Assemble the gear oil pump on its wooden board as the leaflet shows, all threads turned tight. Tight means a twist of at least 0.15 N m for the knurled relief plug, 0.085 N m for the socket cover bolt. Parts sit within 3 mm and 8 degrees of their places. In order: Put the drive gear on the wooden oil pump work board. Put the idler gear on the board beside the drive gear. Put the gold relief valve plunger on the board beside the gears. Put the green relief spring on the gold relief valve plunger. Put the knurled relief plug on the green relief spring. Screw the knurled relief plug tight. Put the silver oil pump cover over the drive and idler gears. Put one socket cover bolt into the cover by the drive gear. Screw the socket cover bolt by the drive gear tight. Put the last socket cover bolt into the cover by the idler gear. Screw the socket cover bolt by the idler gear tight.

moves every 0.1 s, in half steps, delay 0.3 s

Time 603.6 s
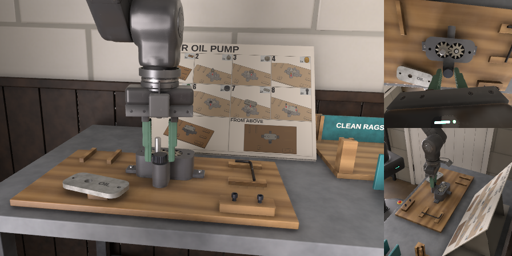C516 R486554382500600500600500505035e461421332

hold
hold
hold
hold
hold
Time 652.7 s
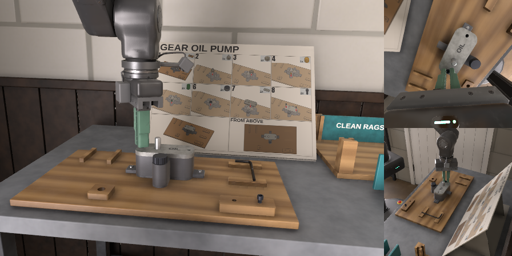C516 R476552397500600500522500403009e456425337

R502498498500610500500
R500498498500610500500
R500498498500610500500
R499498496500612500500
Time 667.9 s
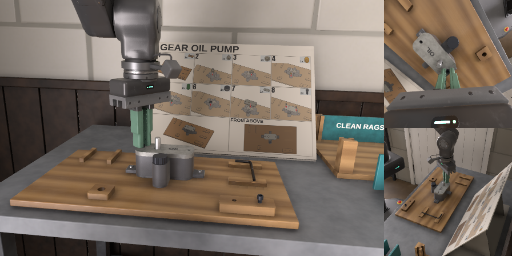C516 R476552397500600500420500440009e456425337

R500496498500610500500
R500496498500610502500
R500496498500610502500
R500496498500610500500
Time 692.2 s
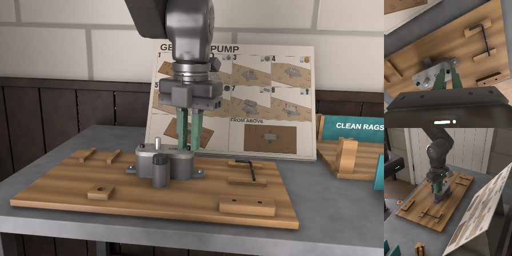C516 R499552394500600500590500456016e468426338

hold
hold
hold
R498500498500508500500
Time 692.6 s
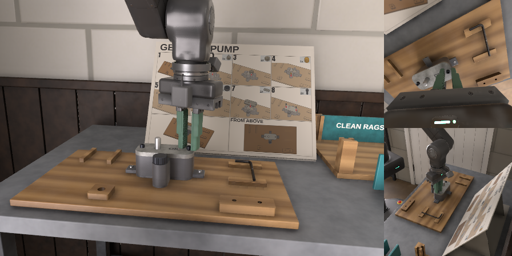C516 R499552394500600500590500456010e468426338

R498500498500546500500
R498500498500588500500
R500500498500606500500
R500500498500608500500
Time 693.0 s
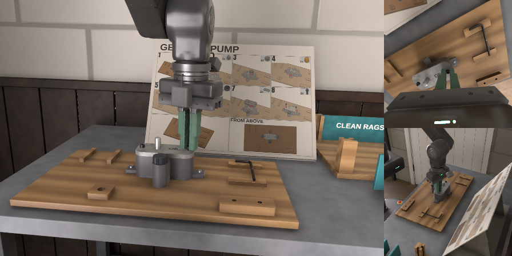C516 R499552394500600500586500449009e468426338

R500500498500610500500
R498500498500610500500
R498500498500610502500
R498500498500610502500
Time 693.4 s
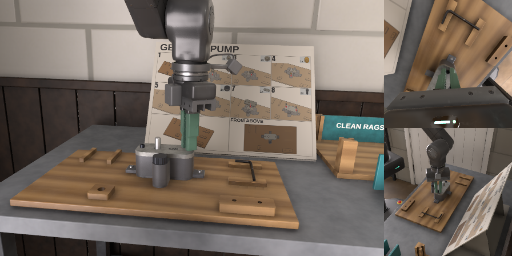C516 R499552394500600500524500403009e468426338

R500500498500610500500
R500500498498610500500
R500500498500610502500
R498498498500610500500
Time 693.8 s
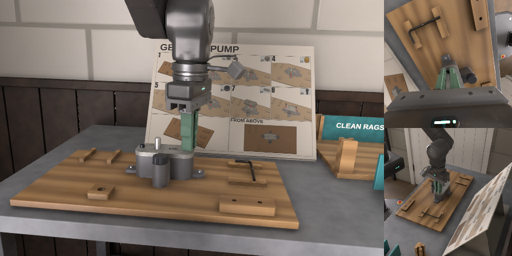C516 R499552394500600501444500417009e468426337

R498498498500610500500
R498498498500610502500
R500498498500610502500
R500498498500610500500
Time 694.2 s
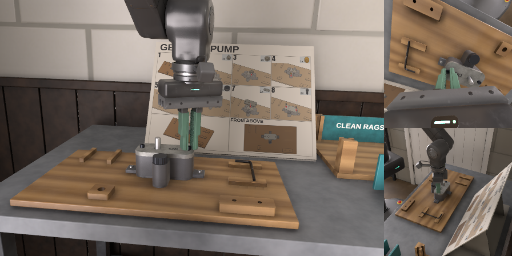C516 R499552394500600500403500475009e468426338

R498498498500612500500
R498498498500610500500
R498498498500610500500
R498498498500610502500
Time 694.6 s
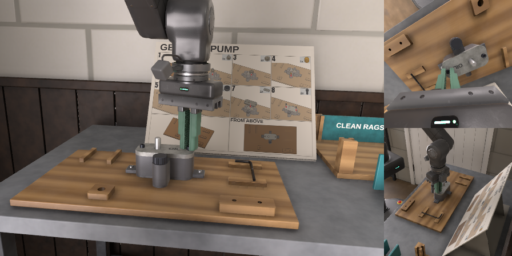C516 R499552394500600500423500564009e468426338

R498498498500610502500
R498498498500610500500
R498498498500610500500
R498498498500610500500
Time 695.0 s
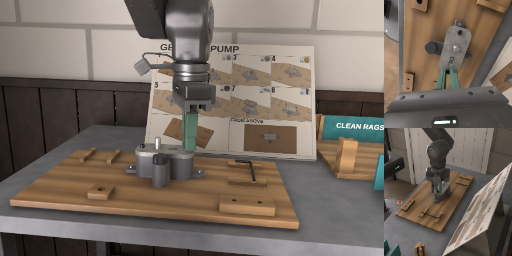C516 R499552394500600500496500600009e468426338

R498498498500610500500
R498498498500610500500
R498498498500610500500
R498498498500602500510
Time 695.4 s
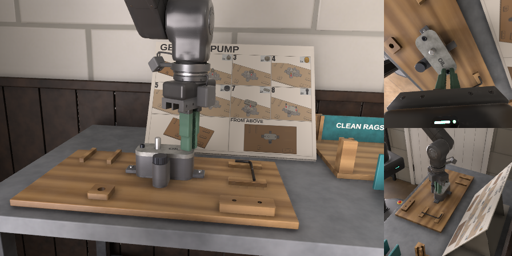C516 R499552394500600500572500570009e468426338

R498498498500564500507
hold
R498498498500504500500
hold
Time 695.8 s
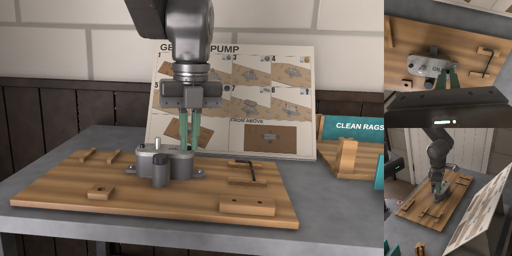C516 R499552394500600500600500500009e468426338

hold
hold
hold
hold
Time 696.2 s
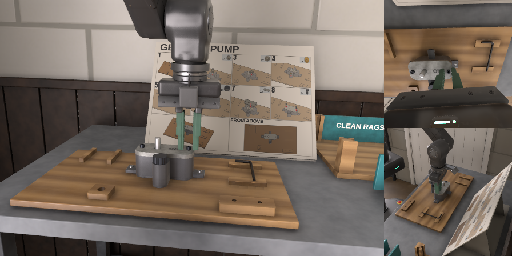C516 R499552394500600500600500496016e468426338

hold
hold
R502498498
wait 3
R500500498502452500500
R500500498502406500500
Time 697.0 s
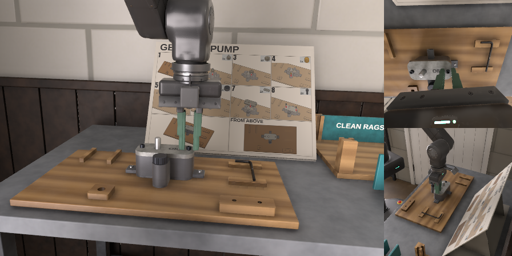C516 R499552394500600500600500496016e468426338

R500498498500392500500
R500498498500390500500
R500498498500390500500
R500498498500390500500
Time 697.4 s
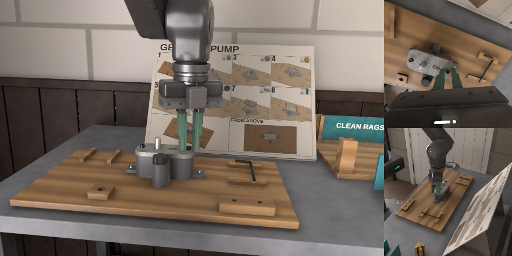C516 R499552394500600500587500549016e468426338

R500498498500390500500
R500500498500390500500
R500500498500390500500
R500498498500390500500
